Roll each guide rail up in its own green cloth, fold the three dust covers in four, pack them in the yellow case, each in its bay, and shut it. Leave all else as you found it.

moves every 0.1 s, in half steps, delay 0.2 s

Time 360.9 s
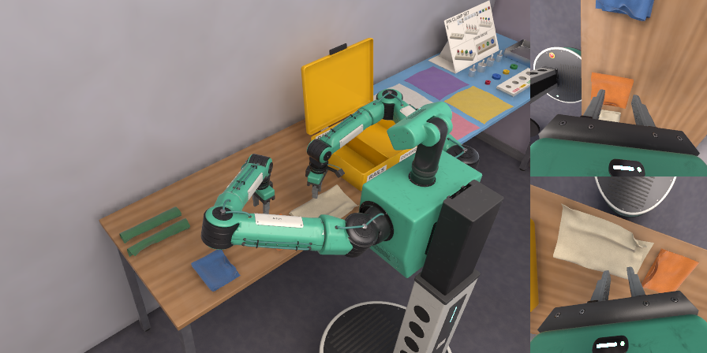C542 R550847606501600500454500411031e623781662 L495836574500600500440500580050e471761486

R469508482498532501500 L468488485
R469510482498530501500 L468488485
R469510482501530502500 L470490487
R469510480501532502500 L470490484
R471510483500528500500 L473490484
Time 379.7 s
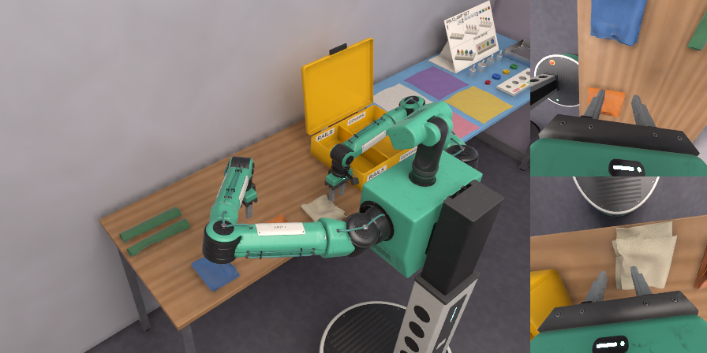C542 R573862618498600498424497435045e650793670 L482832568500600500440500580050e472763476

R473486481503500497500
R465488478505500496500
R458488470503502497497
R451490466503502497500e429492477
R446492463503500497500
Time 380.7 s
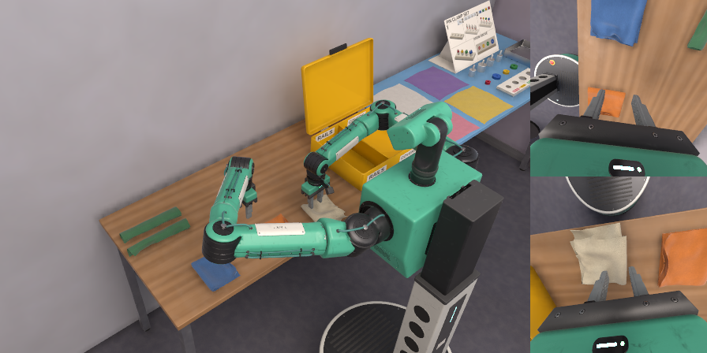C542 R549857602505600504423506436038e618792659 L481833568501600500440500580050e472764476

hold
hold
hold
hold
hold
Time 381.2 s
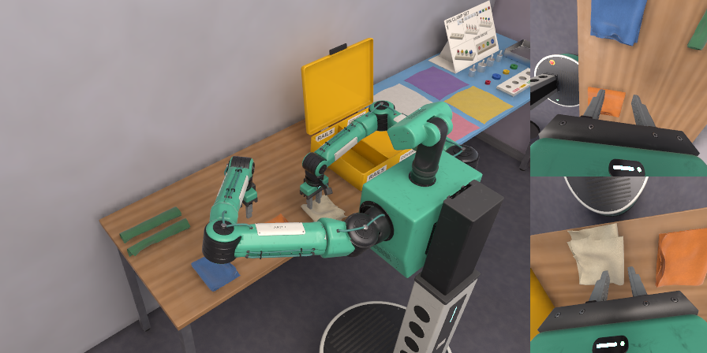C542 R549857603504600503423505436035e618792659 L482832568500600500440500580050e472764476

hold
R503524503502504499503
R502548506502510499500
R504550505500512500500e499524496
R504542505501512502500
R504534502501508502500
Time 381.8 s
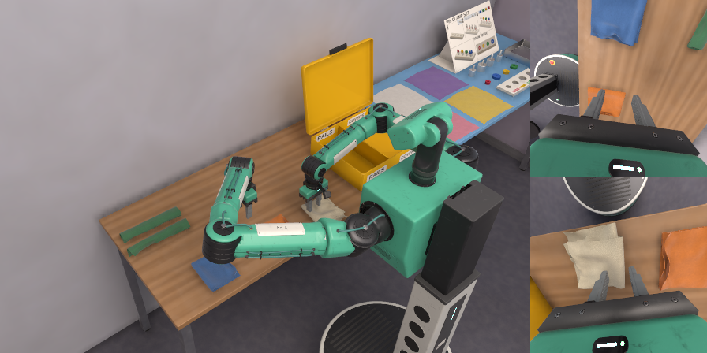C542 R549866604505600503419506441038e618796658 L482832568500600500440500580050e472764476

R506526500
R506520500500502500500
R504518502500502500497
R503514500
R503508500
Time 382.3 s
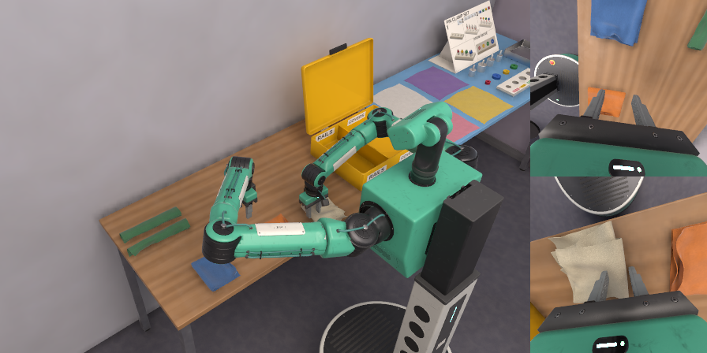C542 R550873604505600503417506445035e619800658 L482832568500600500440500580050e472764476

hold
R503498500500502500500
hold
hold
hold
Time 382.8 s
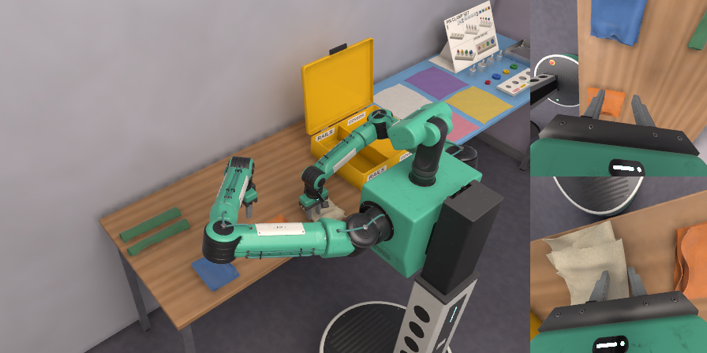C542 R550875604505600503416506446035e619801657 L482832568500600500440500580050e472764476

R502502499
R502504499
R503504500
R503504500
R503504500
R503504500
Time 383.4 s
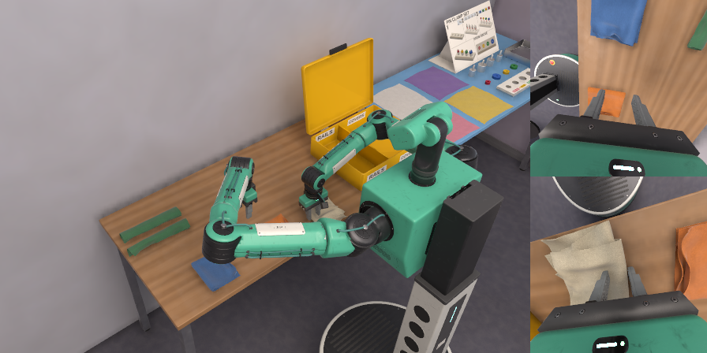C542 R550876604505600503416506446035e619802657 L482832568500600500440500580050e472764476

R503504500
R503504500500500500494
R504504502
R507504502500500500493
R508504503
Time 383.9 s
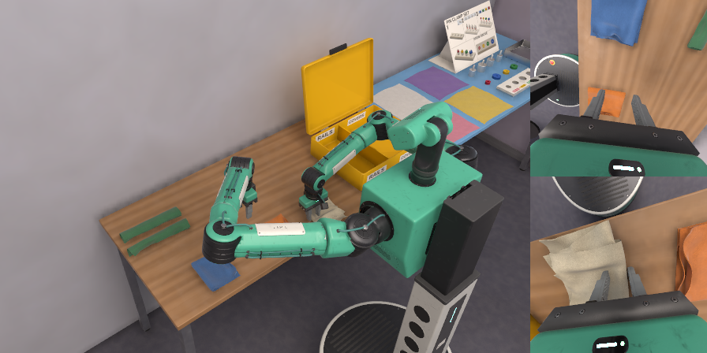C542 R550876604506600504416507446029e619802657 L482832568500600500440500580050e472763476

R507504502501500502494
R508504503
R508504503498500501493
R508502503
R508504503500500500495
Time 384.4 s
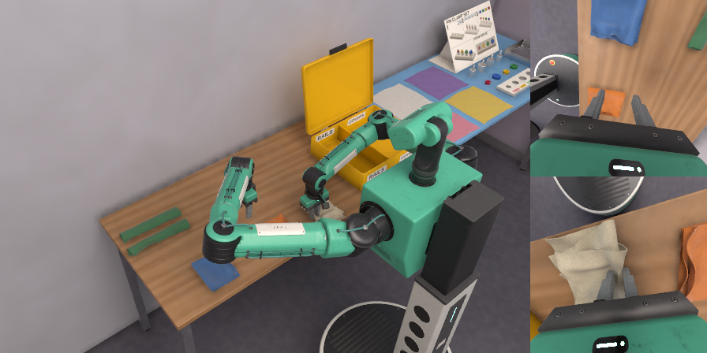C542 R551876605505600504416507446012e620802658 L482832568500600500440500580050e472764476

R508504503
R508504503
R510504505
R510504505
hold
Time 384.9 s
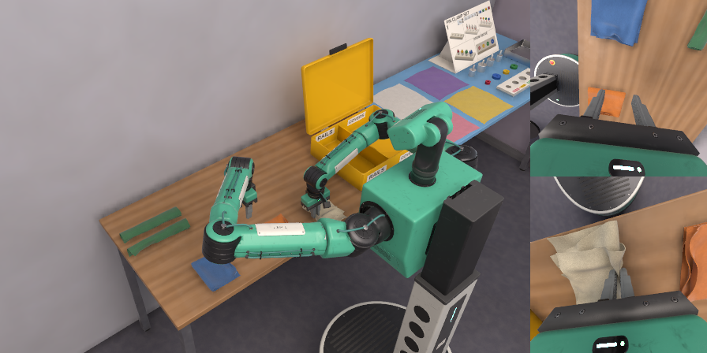C542 R552876606505600504416506446008e621802659 L482832568500600500440500580050e472764476

hold
hold
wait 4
R506492500
R507482502498500501500
R505476503
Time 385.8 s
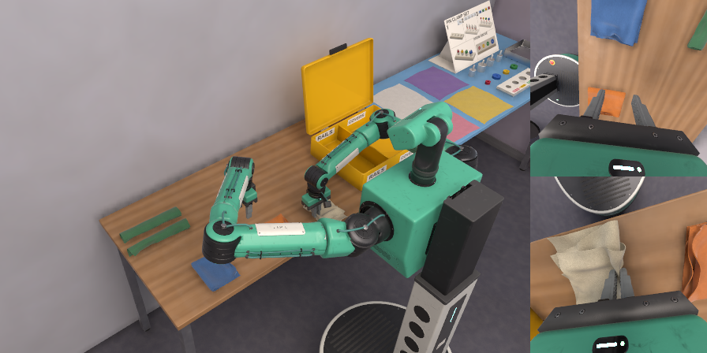C542 R553875606505600504416506446006e622801659 L482832568500600500440500580050e472764476

R504472502
R505470503498498501495
R505470503
R505468506497498503500
R507468508497498503500
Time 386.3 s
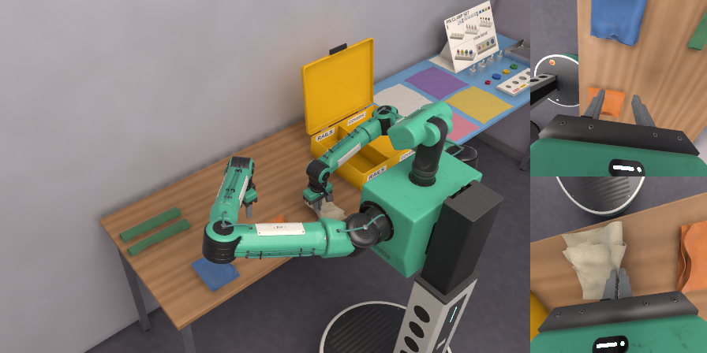C542 R554868607504600502417505445003e624798661 L482832568500600500440500580050e472764476

R507468508497498503500
R507468508500498503500
R508468509500498503500e512480508
R508466509497498503500e516478510
R506466510498496501500
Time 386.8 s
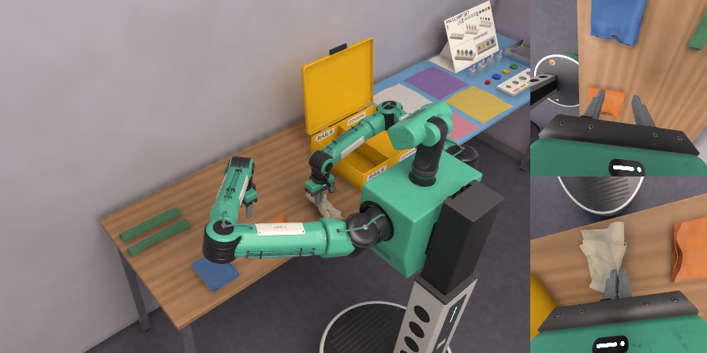C542 R555859609501600501418501443003e628793663 L482832568500600500440500580050e472763476

R506466510500492500500
R506464510500492500500
R506462513500492500500
R506462513500492500500
R506462513500492500500
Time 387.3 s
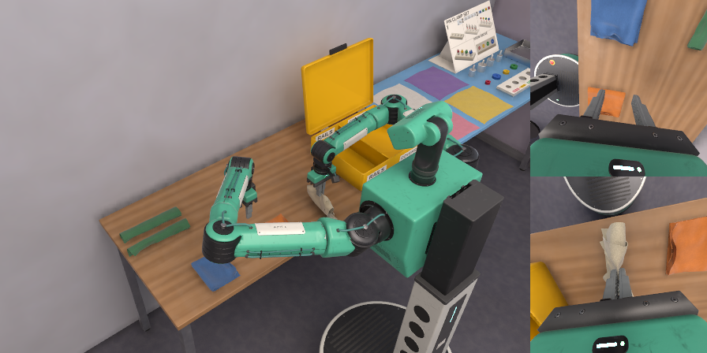C542 R556849612500600500421500438003e632788665 L482832568500600500440500580050e472763476

R506462513500492500500
R506464513500492500500
R504476510
R503492503
hold
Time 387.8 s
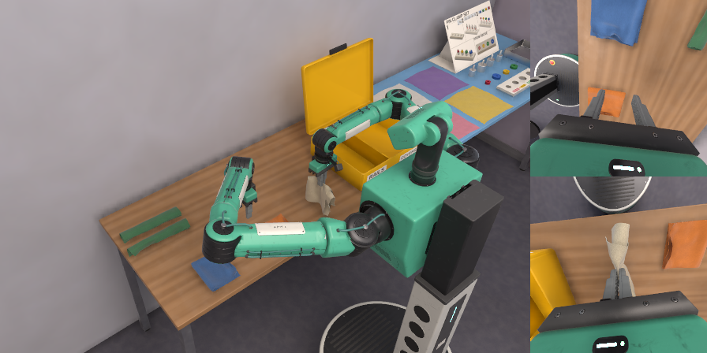C542 R557840616500600500426500433003e634783666 L482832568500600500440500580050e472763476

hold
hold
hold
hold
hold
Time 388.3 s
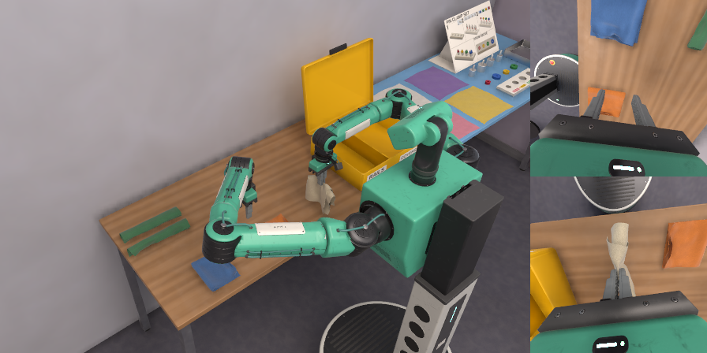C542 R557841616501600500426500433003e634783666 L482832568500600500440500580050e472763476

hold
R503498500
hold
hold
hold
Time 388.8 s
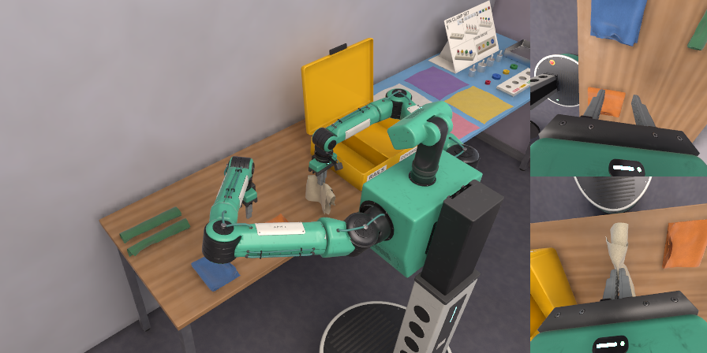C542 R557841616501600500426500433003e634783666 L482832568500600500440500580050e472763476

hold
hold
hold
hold
hold
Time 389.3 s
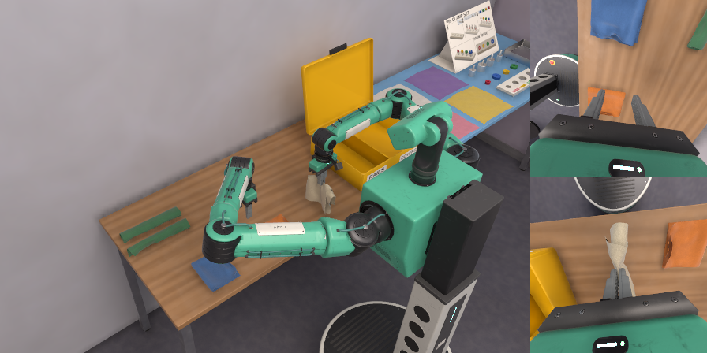C542 R557841616501600500426500433003e634783666 L482832568500600500440500580050e472763476

hold
hold
hold
hold
hold
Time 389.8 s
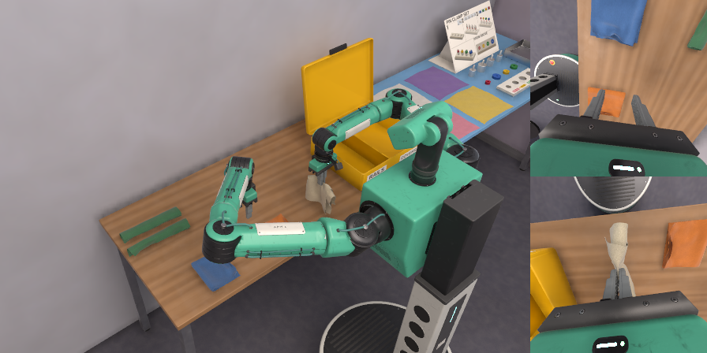C542 R557840616501600500426500433003e634783666 L482832568500600500440500580050e472763476

hold
R510468518500490500500
R520438535501480502500
R524430543501478502500e539464511
R526438544500478500500e536468508
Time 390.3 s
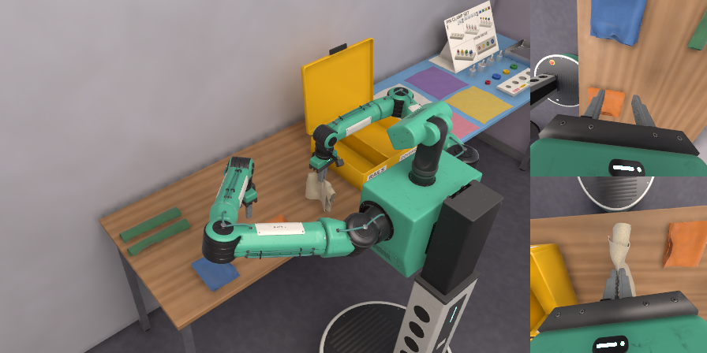C542 R559834620500600500431500428003e638780668 L482833568501600500440500580050e472763476

R524452545500478500500e539476508
R527464548500478500500
R529476551503476500500
R532486554506474500500
R533490556506474500500
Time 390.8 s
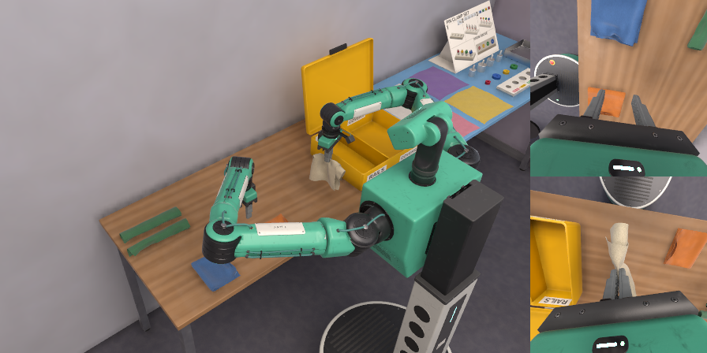C542 R565822633499600501448500414003e650774670 L482832568501600500440500580050e472763476

R535490557506474500500
R537492560506474500500
R540494563506474500500
R540494563504476502500
R540494566505474503500e555500499
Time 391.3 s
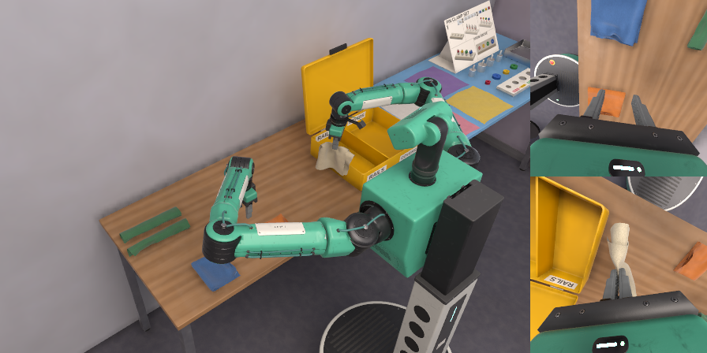C542 R576820652497600505474505404003e665774672 L482832568500600500440500580050e472763476

R540494566507474502500e554498498
R541494565506476500500e550500496
R541496565506474500500
R541496565507474502500
R543496564507474502500
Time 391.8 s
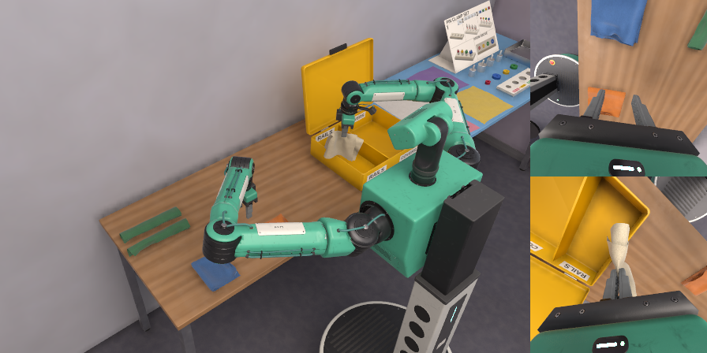C542 R585819668494599509495509400003e681775671 L482832568500600500440500580050e472764476

R541498562506476500500
R543498564506478500500
R541498562508480501500
R541498562508480501500
R541498562508480501500e532498491
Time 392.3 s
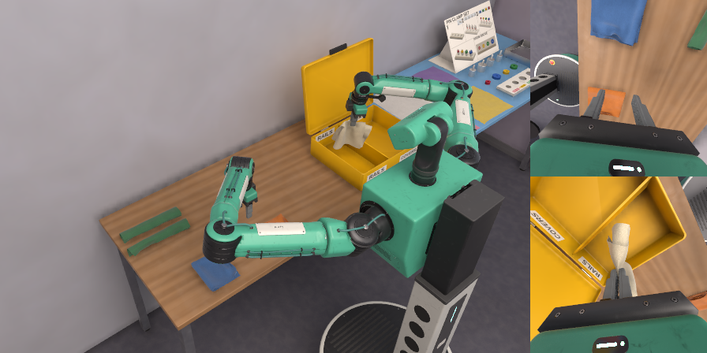C542 R597819687491599513517515403003e693777668 L482832568500600500440500580050e472764476

R543500564508482501500
R543500561508482501500
R544502562508482501500
R544500562508482501500
R544502562508480501500
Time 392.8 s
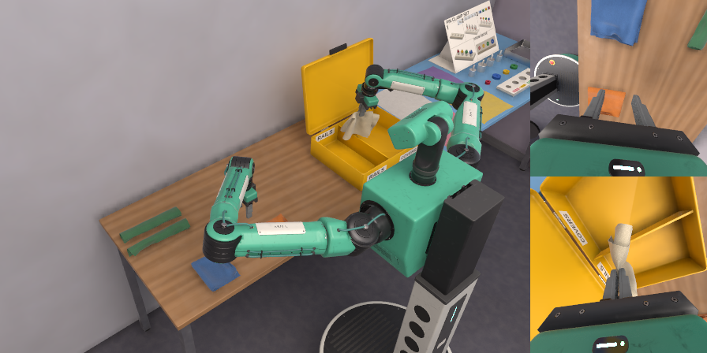C542 R608819704487597518535522409003e703778666 L482832568500600500440500580050e472763476

R543502561508480501500
R544502562510482499500
R544502562510482499500e513498494
R547504562508482501500
R543502558508482501500
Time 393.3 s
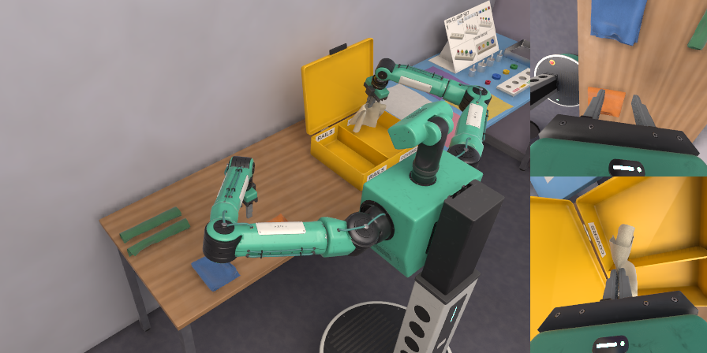C542 R620820722483596523551528418003e709779663 L482832568500600500440500580050e472763476

R526502533
hold
hold
hold
hold
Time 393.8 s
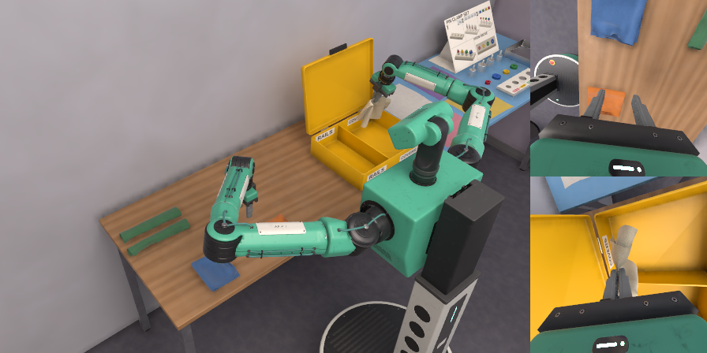C542 R626821731481595525557531424003e711780662 L482832568500600500440500580050e472763476

R502498499
hold
hold
hold
hold
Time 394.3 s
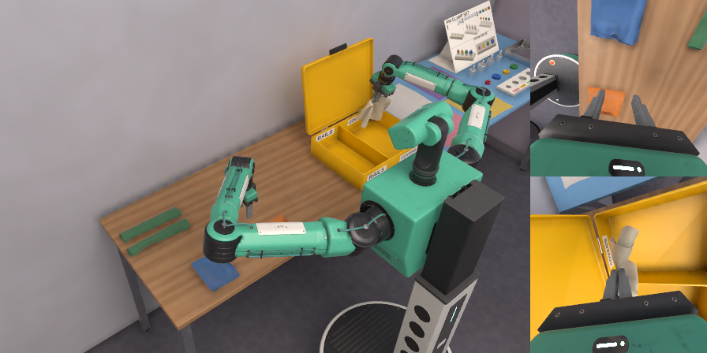C542 R626821731481595525557531424003e711780662 L482832568500600500440500580050e472764476

R500498497500498500500
hold
hold
hold
hold
